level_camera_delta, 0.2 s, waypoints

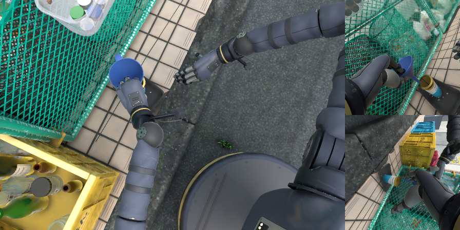R 57 859 343, -66 65 39, -48 4 -87, 96, tips 15 -11 123, 21 104 125, 4 105 125, -13 105 122, -28 103 103. L -127 791 247, -25 87 41, 31 48 -82, 1, tips 15 -35 124, 21 -51 126, 4 -51 124, -13 -51 122, -28 -51 109. Camera 1058, 0 98 19, 100 0 0

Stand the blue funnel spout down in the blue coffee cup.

R500501500500500500500t500501500i500500500m500500500r500500500l500499500 L505500520500501500499t500481493i499504498m500501499r500503499l500500500
